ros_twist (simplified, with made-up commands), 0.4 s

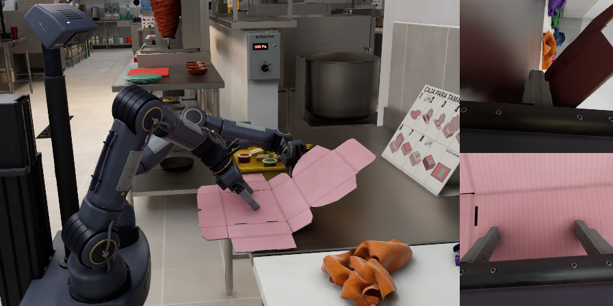R 483 22 819, 63 1 -78, 1 -100 0, 108. L 675 116 855, 21 -96 -20, 0 -20 98, 0. Base. Camera 294 -1348 1366, 9 95 -28, 99 -10 -2

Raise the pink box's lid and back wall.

right_twist: {linear: {x: 0.001, y: 0.000, z: 0.000}, angular: {x: 0.00, y: 0.00, z: 0.00}}
right_gripper: {position: 0.109}
left_twist: {linear: {x: -0.093, y: 0.006, z: 0.006}, angular: {x: -0.06, y: 0.08, z: -0.44}}
left_gripper: {position: 0.000}
cmd_vel: {linear: {x: 0.000, y: 0.000}, angular: {z: 0.000}}
